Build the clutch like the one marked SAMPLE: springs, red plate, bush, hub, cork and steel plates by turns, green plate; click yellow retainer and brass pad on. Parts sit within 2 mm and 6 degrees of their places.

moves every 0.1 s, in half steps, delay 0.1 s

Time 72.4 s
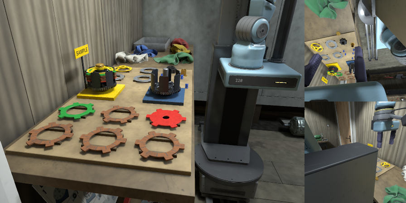C523 R570486576500600500599500483072e641427536

hold
R500504500
R500516500e500516500
R500532500e500534500
R500546500e500544500
R500554500e500544500
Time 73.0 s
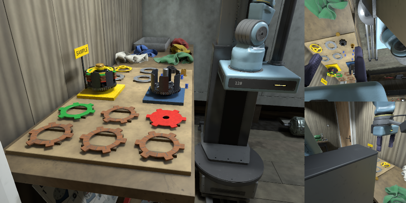C523 R570491576500600500599500483072e641430536

R500548500e500542500
R500544500e500542500
R500542500e500542500
R500540500e500542500
R500540500e500542500
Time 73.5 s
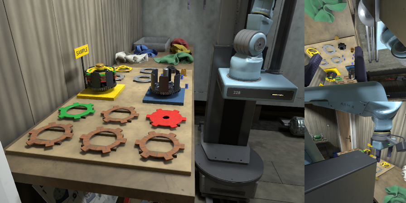C523 R570504576500600500599500483072e641442536

R500538500e502542500
R500528500e502542500
R500512500e500526498
hold
hold
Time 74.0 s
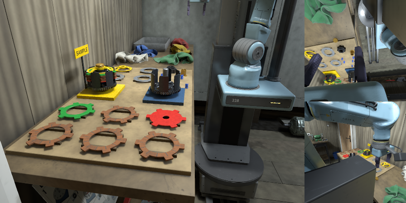C523 R570511576500600501599500483072e641452536

hold
hold
R492512482500502500500
R481524460500506500500
R470536439500510500500
R463544425500512500460
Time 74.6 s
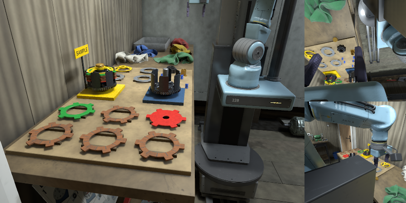C523 R568513572500600501598500481072e641452535

R459548415500512500460
R460548414500512500460
R460548414500514500465
R459550411500514500500
R458550413500514502500
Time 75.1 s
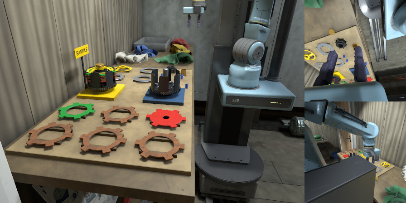C523 R558526550501600501595500470030e633450532

R460550414500512502500
R460550414500512500500
R460548414498514500500
R458548413498514501500
R458550415500512502500
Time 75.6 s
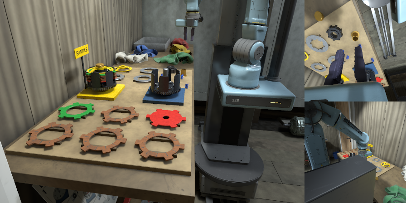C523 R547540526501600501591500458022e617448523

R458550415500512500500
R460548414500514500500
R460548414500514502500
R458548413500512502500
R456548415500512502500
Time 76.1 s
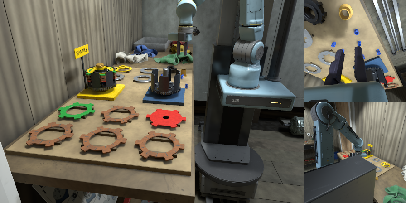C523 R536553503500600501585500447022e598450508

R458548415500514500500
R461548418498514500500
R462544422498512501500
R470534439500508502500
R480522458500506500500
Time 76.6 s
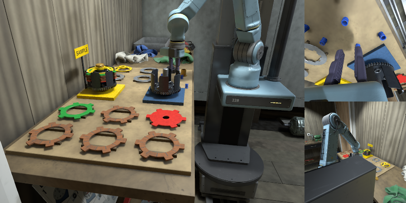C523 R525566480500600500578500438022e582458491

R491510479
hold
hold
R500500502
hold
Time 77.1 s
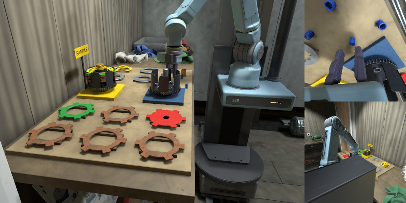C523 R522569474500600500576500436022e579460486

hold
R502520500
R504538501
R502542500
R502534500500500502500
R500520500
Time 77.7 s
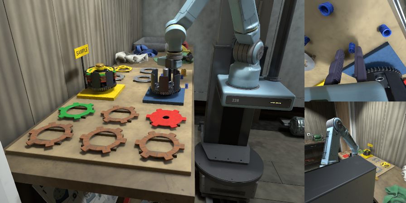C523 R523576474501600500576500436022e575463484

hold
hold
R500500500500500500488
hold
hold
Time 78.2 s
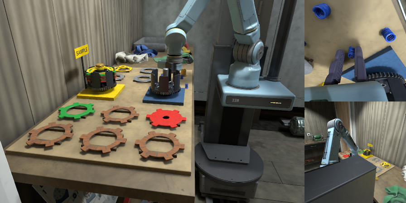C523 R523578474500600500576500436020e574464484

hold
hold
hold
R500476500500500500497
R498448500
R496418493
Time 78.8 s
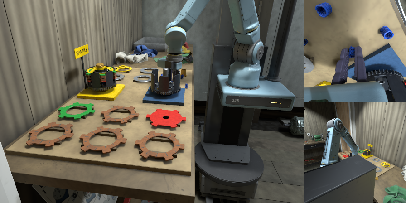C523 R523575474500600500576500436013e575463484

R492404482
R485402463
R475414442
R466434421
R461452408
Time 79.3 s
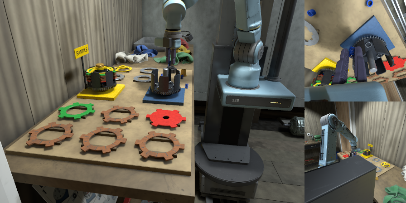C523 R519551465499600500576500435013e585457488

R459468401
R460476403
R468490424
R476504447
R487518470
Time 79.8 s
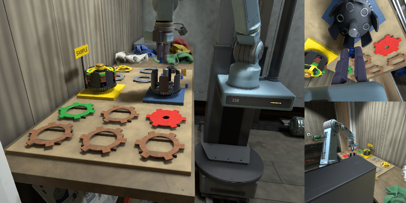C523 R509544442500600500576500435013e579464477

R495526486
R499520498500500502500
hold
hold
hold
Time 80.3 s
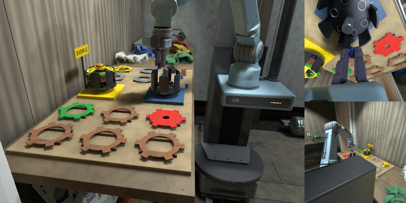C523 R508548439499600500576501435013e576467473

R502520500500498500500
R502542500
R502556500
R500558500
R500550500
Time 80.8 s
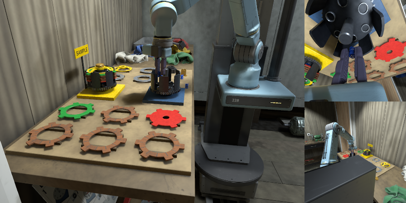C523 R508557439499600500577501436013e575469471

R500540500
R500522500
R500508500
hold
hold
R500500500500498500500
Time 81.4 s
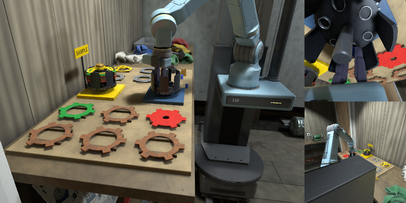C523 R508564439499600500577501436013e572472469

R502502500
R502510500
R500514500
R500512500
R500506500
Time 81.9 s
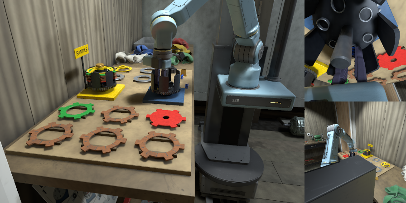C523 R508566439499600500578501437013e572472469

hold
hold
R500500500
R500502500500500500504
hold
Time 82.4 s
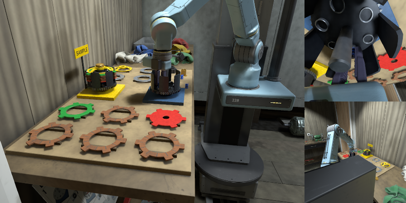C523 R508567439499600500578501437013e571472469

hold
hold
hold
hold
R500484500
R502464499
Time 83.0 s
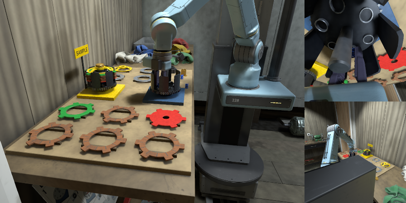C523 R508567439499600500578501437017e571472469

R502446499
R500442500
R500446502
R503456503
R514464512
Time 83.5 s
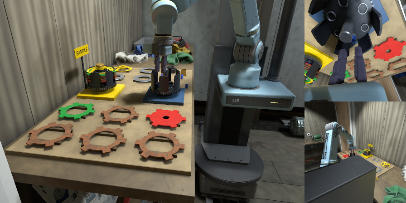C523 R509553439499600500577501437017e575468472

R526470527
R545488544499500498500
R560508556499500498505
R568520567
R573526570
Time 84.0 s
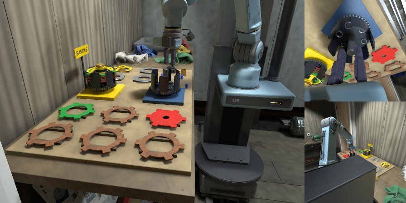C523 R519550450500600499577500437022e583461480

R573534570
R566542564
R549554550
R533564531
R517558515
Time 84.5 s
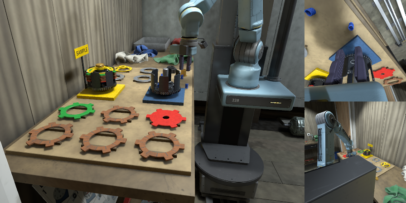C523 R536561466500600499578500437022e591455490

R507540506
R500520502
hold
R500500500
hold
R500502500
R501520502502500500500
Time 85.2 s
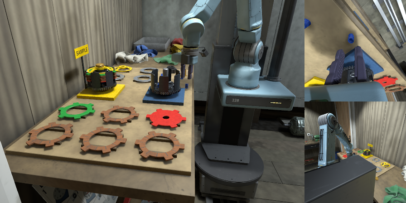C523 R538569467500600499578500437022e588456487

R503540503
R502544500
R500536500
R500520500
R500506502
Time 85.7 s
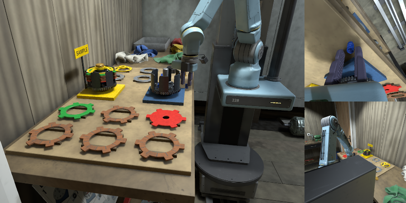C523 R538577467500600500578500437022e583460483

hold
hold
R500500500500500500489
hold
hold
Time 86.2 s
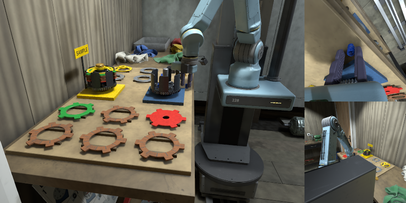C523 R538578468500600500578500437020e582460483

hold
hold
hold
R500486500500500500497
R498470500
R495450497
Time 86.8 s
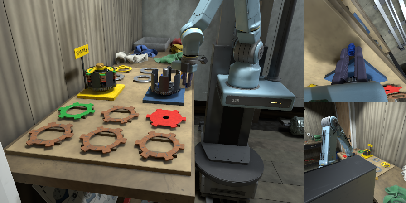C523 R538576467500600500578500437013e583460484

R490436491
R475422477
R455414464
R442422452
R437438447
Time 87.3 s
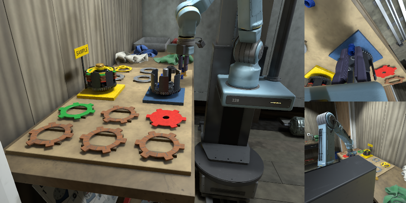C523 R531556462500600500577500437013e590456489

R445460455
R459482467
R476506480
R486528488
R495546497
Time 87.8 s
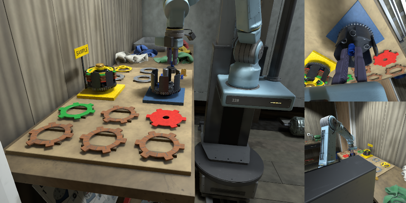C523 R520551452500600500578500437013e585459483

R498558500
R500556500
R502546500
R502526500
R500508500
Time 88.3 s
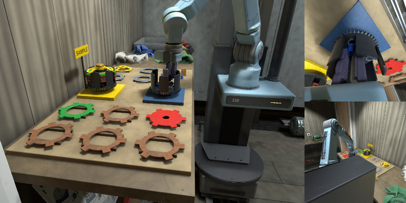C523 R519564452500600500578500437013e579463478

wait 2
R500500500
R500504500500500502500
R500510500
R500514500
R500510500
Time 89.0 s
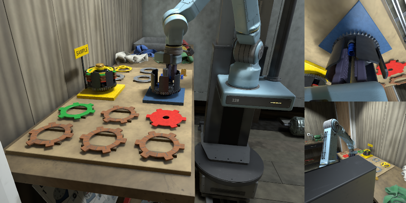C523 R519565452499600500577501437013e579464478

hold
hold
hold
R500502500
R500504500500500500504
hold
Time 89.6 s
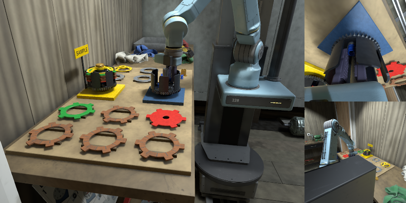C523 R519567452499600500578501437013e578464477

hold
hold
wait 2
R500480498
R500462498
R502446499
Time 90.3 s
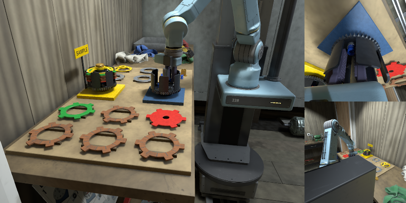C523 R519565452499600500577501437017e579464478

R500440500500502500500
R501442502500510500500
R500452506500520500500
R504462516500526498500
R509470529500530498500
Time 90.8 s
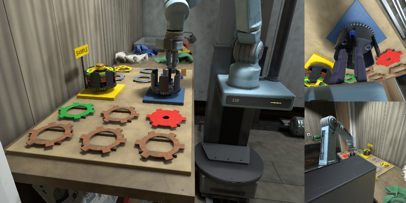C523 R520551453499600500572501431017e585459482

R513492545500534500500
R515516553500538500505
R515532553500540500500
R515536553500540500500
R515538553500538500500e502498499
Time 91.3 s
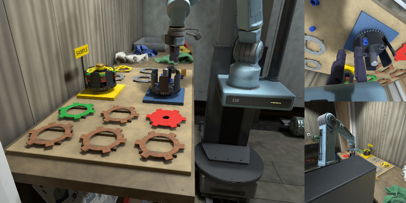C523 R523551464499600500546500411022e589456487

R515538553500538498500
R516538551500540498500
R515538553500540500500
R515538553500538500500
R514536551500538500500
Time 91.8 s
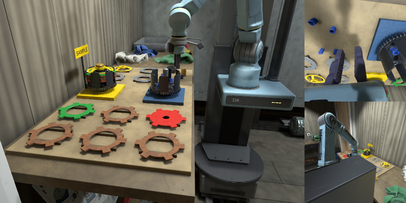C523 R527560477500600500514500401022e588456488

R513532545500534500500
R512526536502526500500
R505514520502514500500
hold
hold
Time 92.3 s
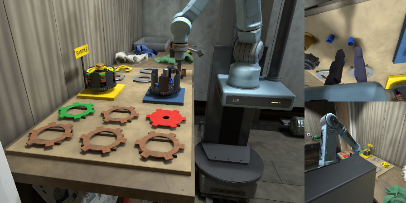C523 R530569489500600500484500401022e585457488

R500500500
R500504500
R501522502500500498500
R501538502
R500542500
R502536500
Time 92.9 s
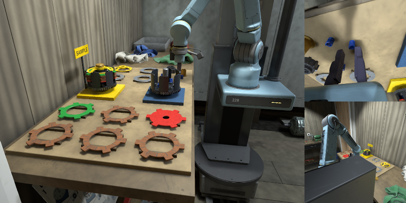C523 R530573489501600501484501401022e582459486

R502522500
R500506502
hold
hold
R500500500498500500489
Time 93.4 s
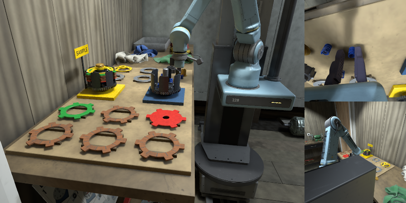C523 R530578490500600501484501401022e578461485

hold
hold
hold
hold
R500500500500500500497
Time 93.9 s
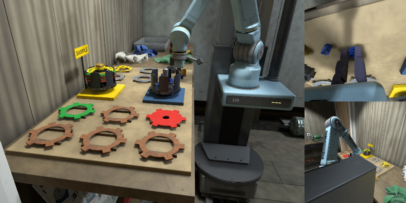C523 R530578490501600500484500401013e578461485

hold
hold
R500486500
R500470498
R497452495
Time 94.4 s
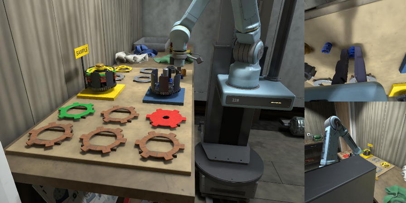C523 R530576490501600500484500401013e579460485

R491440485
R480432466
R466434446
R453448426
R445458414
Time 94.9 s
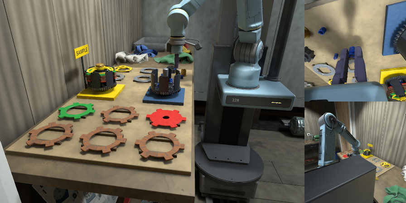C523 R525559481501600500484500401013e587456487

R443466409
R443466409
R444466410
R447470414
R456482431
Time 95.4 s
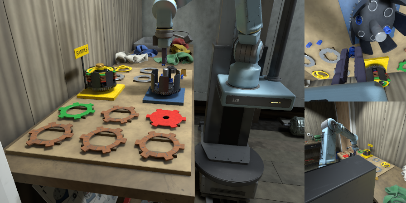C523 R510550456501600500484500401013e582463475

R468498448
R481516470
R489532485
R497548495
R500556498
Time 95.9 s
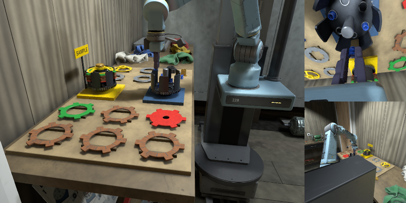C523 R503553446501600500484500401013e576470468

R500556500
R500544502
R500526502
hold
R500500500
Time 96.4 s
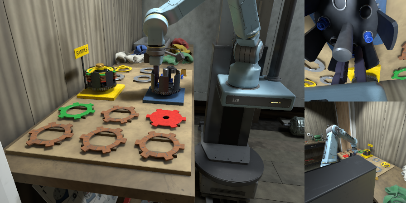C523 R503564447501600500484500401013e573474465

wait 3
R502502499
R502510499501500502500
R500516500
hold
hold
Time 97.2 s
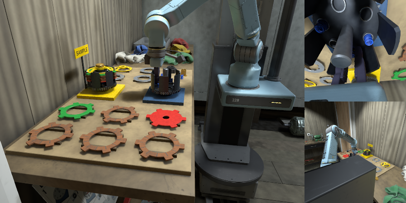C523 R504566446500600500484500401013e573475464

hold
hold
R500502500
R500504500500500500504
hold
hold
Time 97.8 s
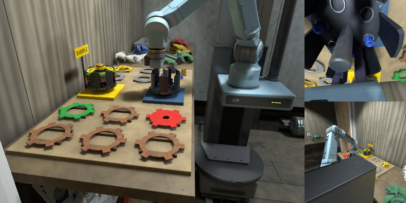C523 R504567446500600500484500401015e572475464

hold
hold
hold
R500482498
R500462498
R500446500
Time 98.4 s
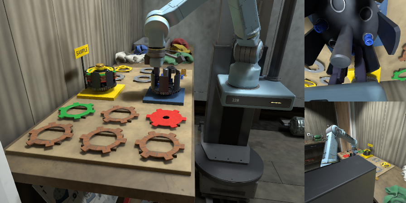C523 R504564446500600500484500401017e573474464

R500440500
R500448502
R500460508
R504476526
R507490547
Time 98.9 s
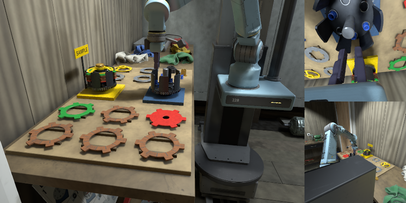C523 R504551448500600500484500401017e576470468

R508510574
R509524593500500498505
R513530604
R512532606e497486536
R513532604e494488533
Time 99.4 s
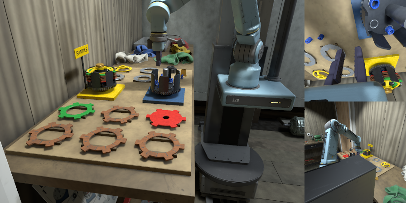C523 R506556470500600500484500401022e577465477

R514532600500500500500e489490536
R511534587e484496529
R508536566
R503536536
R500534515
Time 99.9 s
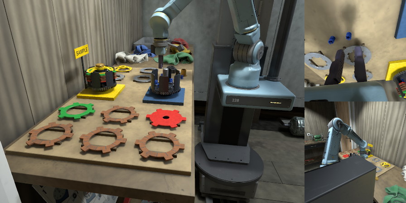C523 R509565493500600500484500401022e573463485

R500520502
R500506500
hold
R500500500
R500504500
R500522500
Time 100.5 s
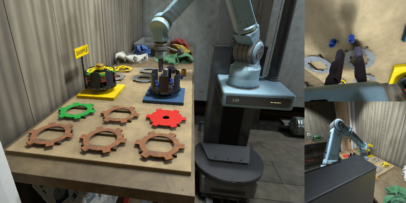C523 R509569494500600500484500401022e570465485

R500540500
R500544500
R500534500
R500520500
hold
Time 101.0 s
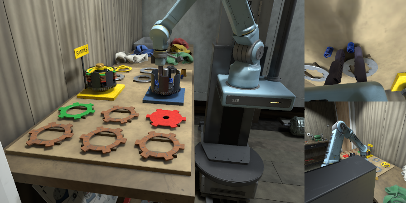C523 R509577494500600500484500401022e566468484

hold
R502500500500502500489
hold
hold
hold
